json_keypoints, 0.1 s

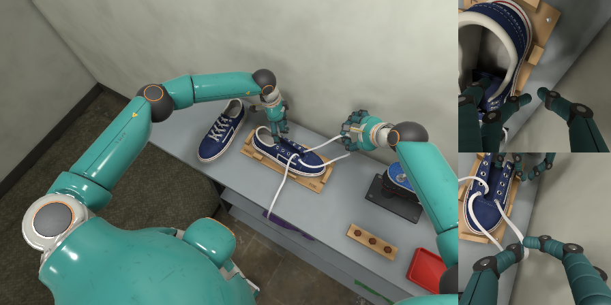R 627 -143 957, 34 48 -81, 82 27 51, 14, tips 0 -17 146, 12 -8 134, -12 37 146. L 609 45 863, 13 -28 -95, 93 37 2, 37, tips 0 12 145, 12 -72 146, -12 -12 146. Base. Camera 144 -131 1693, 31 31 -90, 54 -84 -10
{"right": {"points": [586.1, -200.3, 1054.1, 613.1, -147.4, 948.4, 641.3, -138.2, 965.8], "thumb": [0.0, -16.6, 145.8], "index": [11.5, -7.7, 133.7], "middle": [-11.5, 37.4, 146.5]}, "left": {"points": [593.6, 78.5, 977.1, 635.8, 55.2, 863.6, 582.7, 34.3, 862.5], "thumb": [0.0, 12.4, 145.3], "index": [11.5, -72.0, 146.4], "middle": [-11.5, -11.6, 146.3]}, "base": [0.0, 0.0, 0.000]}

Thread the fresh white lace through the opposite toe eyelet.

{"right": {"points": [581.4, -216.1, 1037.1, 617.6, -152.3, 940.7, 642.1, -143.5, 961.5], "thumb": [0.0, -15.7, 145.6], "index": [11.5, -8.4, 133.2], "middle": [-11.5, 38.0, 146.5]}, "left": {"points": [593.8, 78.5, 977.1, 636.1, 55.4, 863.5, 582.9, 34.4, 862.4], "thumb": [0.0, 12.7, 145.8], "index": [11.5, -70.9, 146.7], "middle": [-11.5, -11.8, 146.4]}}
